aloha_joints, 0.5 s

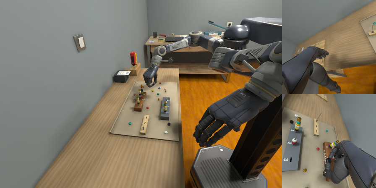R joints 75 91 -95 88 111 -52 -34, 507 -334 931, 0 0 -100, 77 63 0, 6, tips 18 31 106, 18 60 108, 6 43 69, -9 41 62, -21 40 56. L joints -49 97 60 116 -75 -99 -63, 442 229 1088, 0 0 -100, -100 0 0, 96, tips 15 12 123, 21 -106 124, 4 -106 125, -13 -107 122, -28 -104 102. Torso joints 539. Base. Camera 669 457 1402, -9 -83 -55, -98 15 -8
[-0.848, 1.687, 1.046, 2.023, -1.305, -1.731, -1.100, 1.00, 0.015, 0.012, 0.123, 0.021, -0.106, 0.124, 0.004, -0.106, 0.125, -0.013, -0.107, 0.122, -0.028, -0.104, 0.102, 1.306, 1.594, -1.665, 1.542, 1.935, -0.905, -0.587, 0.06, 0.018, 0.031, 0.106, 0.018, 0.060, 0.108, 0.006, 0.043, 0.069, -0.009, 0.041, 0.062, -0.021, 0.040, 0.056, 0.539, 0.000, 0.000, 0.000]

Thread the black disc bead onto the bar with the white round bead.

[-0.850, 1.684, 1.049, 2.026, -1.302, -1.728, -1.100, 1.00, 0.015, 0.012, 0.123, 0.021, -0.106, 0.124, 0.004, -0.106, 0.125, -0.013, -0.107, 0.122, -0.028, -0.104, 0.102, 1.270, 1.723, -1.779, 1.896, 1.734, -0.677, -0.136, 0.04, 0.018, 0.031, 0.106, 0.018, 0.059, 0.107, 0.006, 0.043, 0.070, -0.010, 0.041, 0.062, -0.021, 0.040, 0.057, 0.539, 0.000, 0.000, 0.000]
